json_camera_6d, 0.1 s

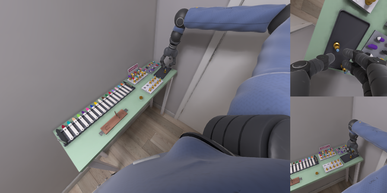R 191 -282 873, -7 48 87, -96 -26 7, 17, tips 0 -21 176, 15 19 178, -15 19 178. Base. Camera 571, 0 -64 -77
{"arm": {"position": [0.191, -0.282, 0.873], "rotation": [-0.262, 0.837, -0.480, -0.962, -0.263, 0.067], "gripper": 0.017, "thumb": [0.000, -0.021, 0.176], "index": [0.015, 0.019, 0.178], "middle": [-0.015, 0.019, 0.178]}, "base": [0.000, 0.000, 0.000]}

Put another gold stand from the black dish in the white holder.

{"arm": {"position": [0.191, -0.279, 0.876], "rotation": [-0.263, 0.838, -0.477, -0.962, -0.263, 0.068], "gripper": 0.017, "thumb": [0.000, -0.020, 0.177], "index": [0.015, 0.019, 0.178], "middle": [-0.015, 0.019, 0.178]}, "base": [0.000, 0.000, 0.000]}
